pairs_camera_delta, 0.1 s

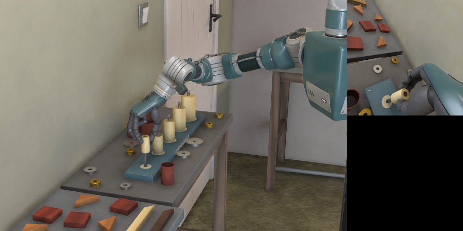R -84 67 1704, 0 94 33, -96 9 -27, 18, tips 15 28 124, 24 61 125, 6 62 124, -10 43 56, -22 41 51. Base. Camera 752, 0 -94 -34

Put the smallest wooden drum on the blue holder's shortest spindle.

position x=+1 y=+29 z=+10 grip=-15 thumb thumb_x=+2 thumb_y=+15 thumb_z=-5 index index_x=-2 index_y=-8 index_z=-3 middle middle_x=+0 middle_y=-6 middle_z=-3 ring ring_x=+0 ring_y=+0 ring_z=+0 little little_x=+0 little_y=+0 little_z=+0 | base forward=+0 left=+0 turn_left=+0.0
